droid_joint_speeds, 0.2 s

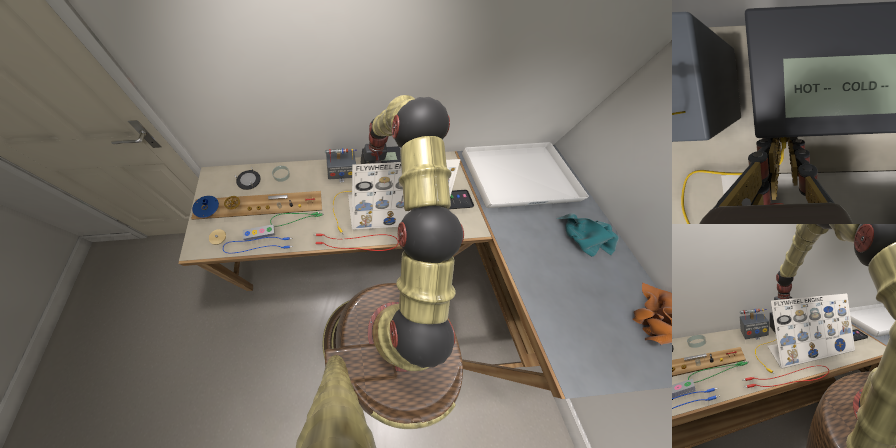R joints 4 49 12 74 0 44 -4, 743 -44 54, 1 0 -100, 0 -100 0, 10. Torso joints 255. Base. Camera 45 185 926, 45 -4 -89, -8 -100 0

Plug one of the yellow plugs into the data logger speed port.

[0.00, 0.00, 0.00, 0.00, 0.00, 0.00, 0.00, 0.80, 0.000, -0.002, 0.000, 0.00]
